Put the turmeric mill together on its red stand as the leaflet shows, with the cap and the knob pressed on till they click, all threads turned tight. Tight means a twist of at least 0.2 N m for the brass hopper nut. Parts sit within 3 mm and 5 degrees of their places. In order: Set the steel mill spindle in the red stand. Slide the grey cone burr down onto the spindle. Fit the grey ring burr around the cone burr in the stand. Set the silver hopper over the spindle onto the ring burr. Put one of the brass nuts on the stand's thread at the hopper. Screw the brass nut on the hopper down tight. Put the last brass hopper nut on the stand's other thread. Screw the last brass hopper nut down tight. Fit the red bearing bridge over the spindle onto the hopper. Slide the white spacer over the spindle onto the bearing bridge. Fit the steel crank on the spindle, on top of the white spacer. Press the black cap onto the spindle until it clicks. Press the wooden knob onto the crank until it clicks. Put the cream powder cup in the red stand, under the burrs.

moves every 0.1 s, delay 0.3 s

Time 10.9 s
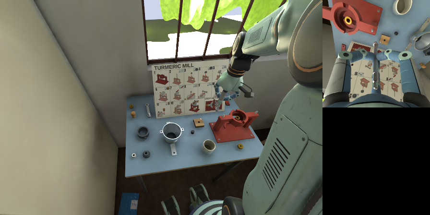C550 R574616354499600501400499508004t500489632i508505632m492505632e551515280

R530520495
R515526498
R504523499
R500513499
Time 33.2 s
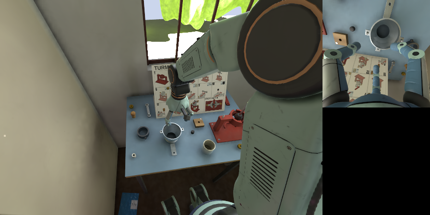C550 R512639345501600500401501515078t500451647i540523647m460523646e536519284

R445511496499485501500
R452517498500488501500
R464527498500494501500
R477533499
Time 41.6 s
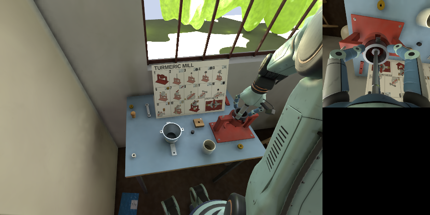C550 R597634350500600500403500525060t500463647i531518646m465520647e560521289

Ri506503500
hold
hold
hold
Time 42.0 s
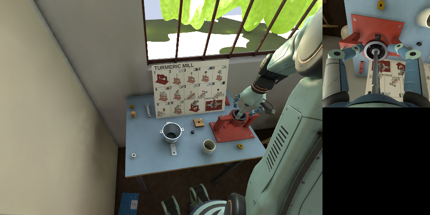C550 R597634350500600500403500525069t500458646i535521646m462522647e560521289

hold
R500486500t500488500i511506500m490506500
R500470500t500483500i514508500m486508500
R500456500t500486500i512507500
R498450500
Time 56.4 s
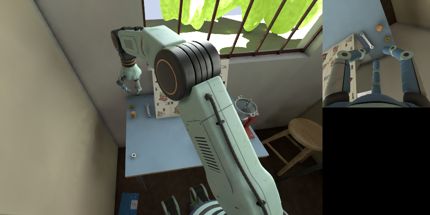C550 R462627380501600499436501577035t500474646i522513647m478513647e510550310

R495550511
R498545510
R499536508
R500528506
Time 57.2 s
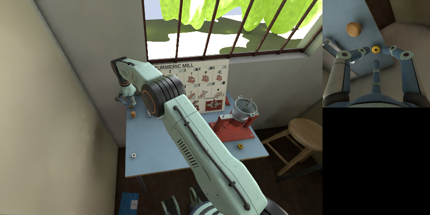C550 R454660388500600499437501577035t500474646i522513647m478513647e502576320

R500508500
R501516500
R501517501
R500512501501500500500
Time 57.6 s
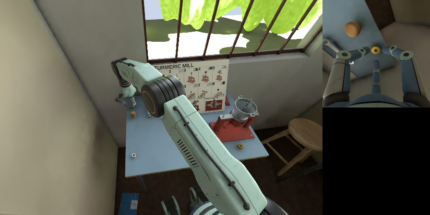C550 R454662388499600499436500577035t500474646i522513647m478513647e502576320

R500507500
hold
hold
Rt500505500i496498500m504498500
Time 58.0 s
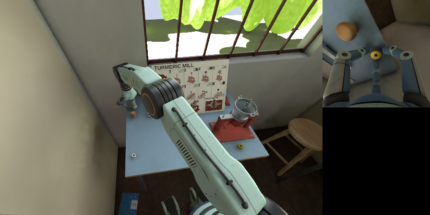C550 R454667388500600500436500577035t500474646i522513647m478513647e501578320

hold
Ri495498500m504497500
Rt500505500i495498500m504497500
Ri496497500m504497500
Rt500505500i496497500m505498500
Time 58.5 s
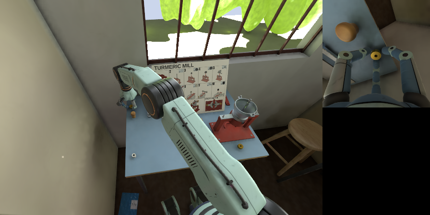C550 R454667389500600500436500577028t500479646i519511647m481511647e501578320

Rt500503499i496497498m504498498
Rt500509495i488493493m512493493
Rt500514492i481489488m518489488
Rt500516492i480489488m520488488
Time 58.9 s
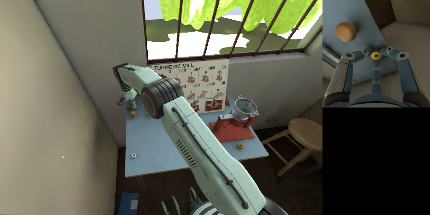C550 R454667389500600500436500577022t500481647i517510648m484510648e501578320

hold
Rm520490489
Ri482488489
Rm520490488
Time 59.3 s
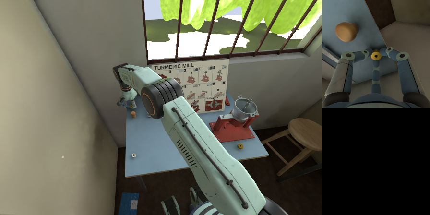C550 R454667389500600500436500577019t500483646i514509646m485508646e501578320

hold
R500498500
R500491498
R501481496
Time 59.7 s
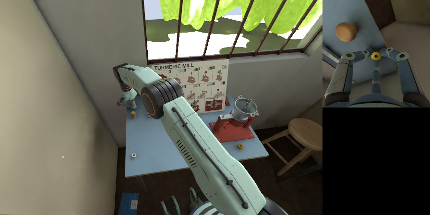C550 R454667389500600500436500577019t500483646i514509646m484508646e501578320

R501470494
R501462492
R503454490
R506450488
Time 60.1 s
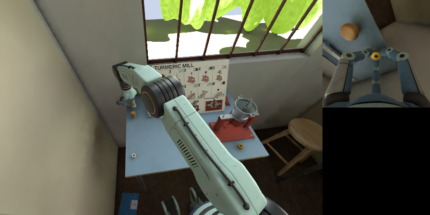C550 R455662387499600500436500577019t500483646i514509646m484508646e502572318

R516451486
R527459485
R540471484
R549484484i483487489m521491488
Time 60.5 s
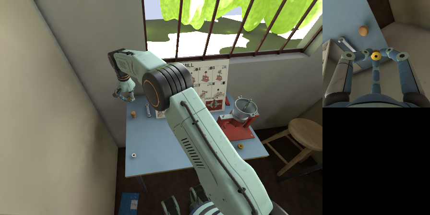C550 R457642383499600500436499577019t500483646i514509646m484508646e507556312

R552493485
R553497485499501499500
R553499485
R554499485
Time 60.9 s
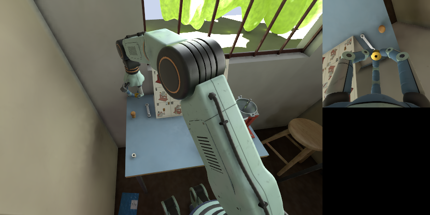C550 R475631376499600500436499577018t500483646i515509646m485508646e519538304

R554499485
R554498485
R553498485
R553499485
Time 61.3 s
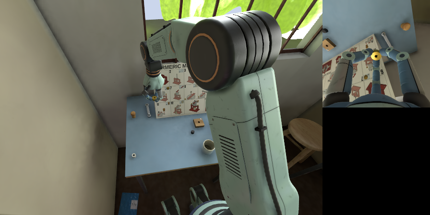C550 R499630369499600500437500578018t500483646i515509646m485509646e530527297

R554499485500501499500
R554499485
R553499486i482488489m519489489
R553499486
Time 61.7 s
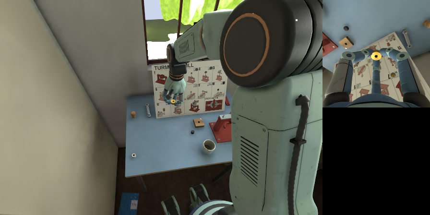C550 R522630362499600500437500578018t500483646i515509646m485509646e539521289

R553499485
R553499485499501499500
R550498486
R546499488
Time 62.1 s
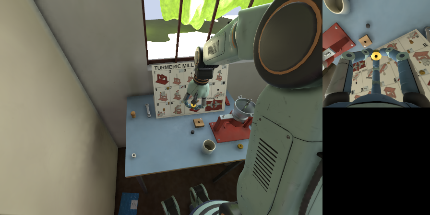C550 R546629356499600500438499578018t500483646i515509646m485508646e546517283

R539499490
R530499492
R522500494
R515500496
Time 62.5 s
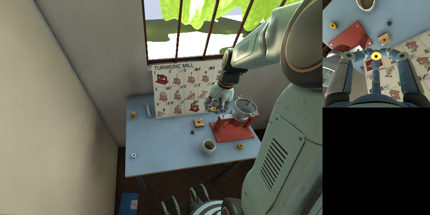C550 R567629350499600500438500579018t500483646i515509646m485508646e550516281

R507500498
hold
hold
hold
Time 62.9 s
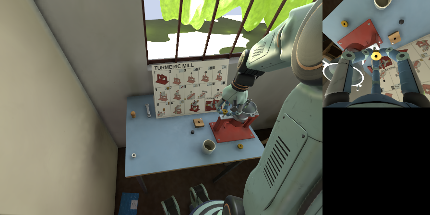C550 R575629347500600500438500579018t500483646i515509646m485508646e551516281

R501501501500500498500
R502502502
R501504502500500499500
R500505501500500499500
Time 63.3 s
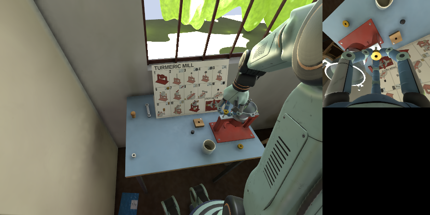C550 R576629347500600500438501579018t500483646i515509646m485508646e551516281

R500505500
R500505500
R500505500
R500504500
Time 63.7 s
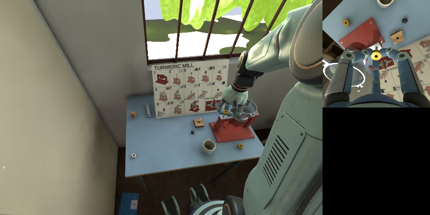C550 R576631348502600499438502579018t500483646i515509646m485508646e551517282

R500505500
R500506500
R500500500
hold
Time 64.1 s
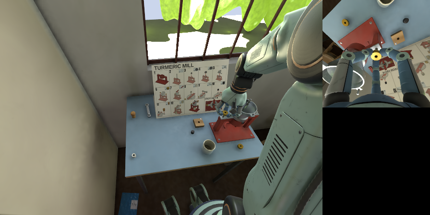C550 R576632348503600500438502579018t500483646i515509646m485508646e552517283

R500500500
Rt500515492i482490489m520490488
hold
hold
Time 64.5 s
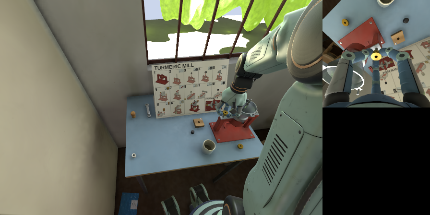C550 R576632348503600499438502579018t500483646i515508646m485508646e552517283

R500498499
R500497499
R500497500
hold
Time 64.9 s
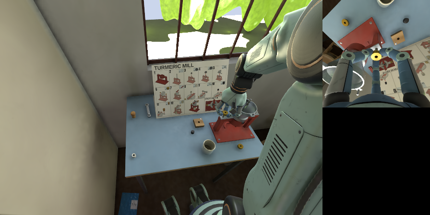C550 R576632348503600499438502579018t500483646i515508646m485508646e552517283

hold
hold
R500500500501500500500
R500500500502500500500
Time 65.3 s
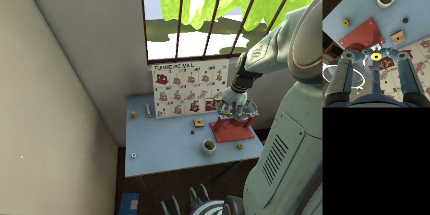C550 R576631348503600500438502579018t500483646i515508646m485508646e551517283

R500500499502500500500
R499500499503500500500
R499501500i482491490
R500503500
R500504500
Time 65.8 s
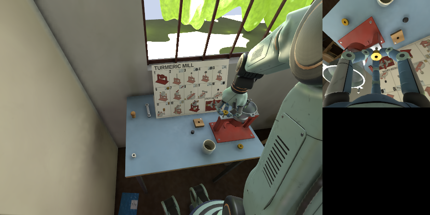C550 R576631348503600502438500579018t500483646i515508646m485508646e551516281

R500505500
R500505500
R500507500
R500507501
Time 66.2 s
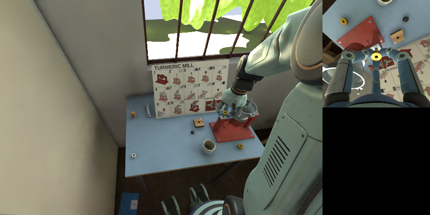C550 R576633348503600504438499579018t500483645i515509646m485508646e551516282

R500506501
R500504501
hold
Ri481490489m519491489
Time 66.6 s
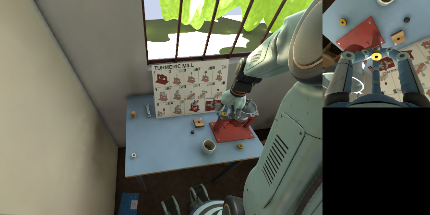C550 R576635348502600503438499579018t500483645i515509646m485508646e552517283

hold
hold
R500500501
hold
hold
hold
R500500500
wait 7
Rt500512494i484492492m516493492
Rt500505498i494497497m506497497
Rt500499500i501500500m499500500
Rt500497500i502501500m498501500
Rt500495500i504502500m497502500
Rt500493500i506504500m494504500
Rt500495500
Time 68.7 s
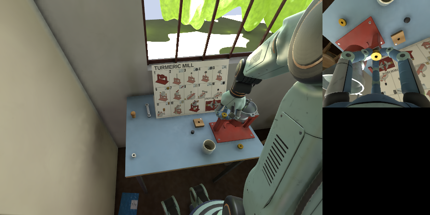C550 R576635347503600504438499579022t500480646i517509646m483508646e552517283

hold
hold
Rt500500501
hold
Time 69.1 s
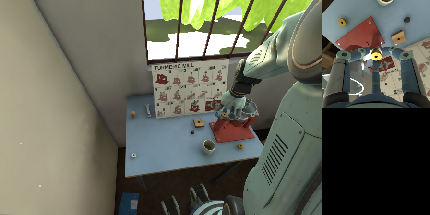C550 R576635348503600504438499579035t500474646i522513646m477512646e552517283

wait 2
R499500512498500502500
R498500522496500503500
R496501514497500502500
R493500500
R490499494t500507498
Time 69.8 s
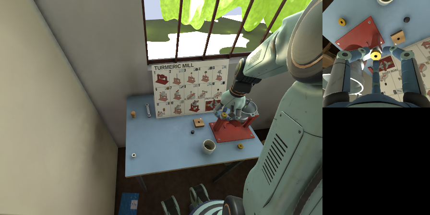C550 R575635351501600501438499579037t500472647i523513646m477512646e553519288

R487500493t500509497
R486500496t500511496
R488500497t500513496
R495500489t500514496
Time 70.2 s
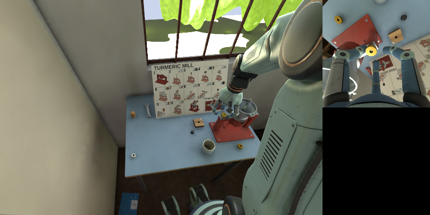C550 R573635351500600500438500579041t500466649i523513646m477512646e551519287

R502500482t500513496
R507500485t500506498
R510500493t500497501
R511500495t500493502
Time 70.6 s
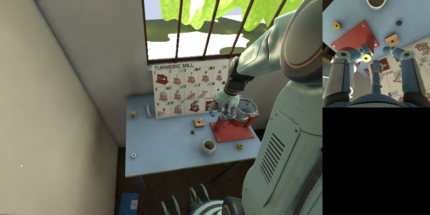C550 R570635346500600500439500579034t500478645i523513646m477512646e551517282

R512500494t500494502m501495500
R511500491
R509501492m504490499
R506501506m507487498
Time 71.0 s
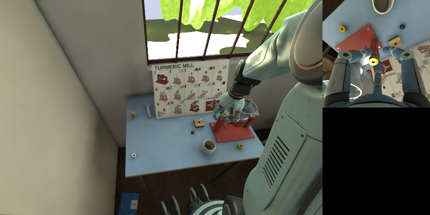C550 R574635343500600500438500579039t500476645i523513646m476522647e552516281

R502501521m509486496
R497501529m507490497
R493500526m500499499
R492500512m498504501
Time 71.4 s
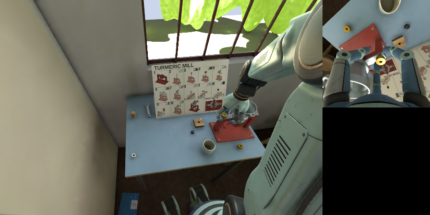C550 R577635345499600500438500579036t500475646i523513646m477513647e553518284

R492500498
R490500493t500506499m498503501
R487500493t500508498
R486500496t500511497
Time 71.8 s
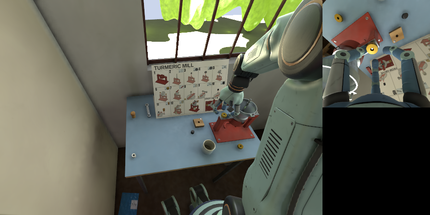C550 R575635353500600500438500579038t500469648i523513646m479511646e552519288

R488500497t500513497
R495500489t500514496
R502500481t500513496
R507500484t500506498
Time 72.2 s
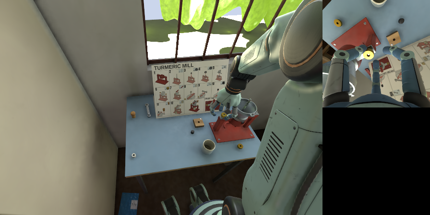C550 R570635350500600499438500579041t500467648i523513646m477512646e551518286

R510499493t500497501
R511500496t500494502
R512501494m500495500
R511500491t500497501m501493499
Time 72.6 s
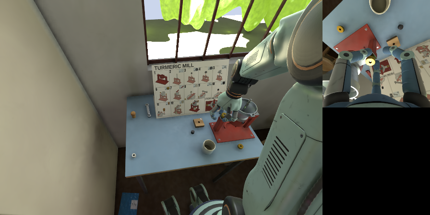C550 R572635344500600500438500579033t500481644i523513646m478518647e551516282

R509500492m504490498
R506501505m507487497
R503501521m509486496
R497501529m507489497
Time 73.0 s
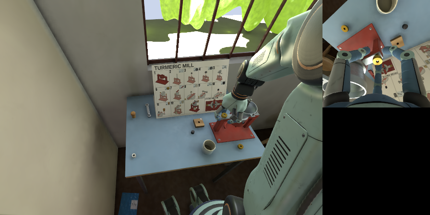C550 R576635342500600501438499579042t500475646i523513646m472523649e552516281

R492500527m501499500
R492500513m498504501
R493500499m498505501
R490500493t500506498m498503501
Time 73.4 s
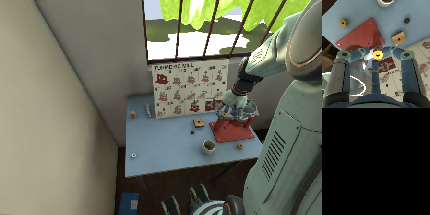C550 R576635351500600499439500579033t500474647i523513646m480507645e553519288

R487500492t500508498m499502501
R486500495t500511497
R488500496t500513497
R494500489t500515496
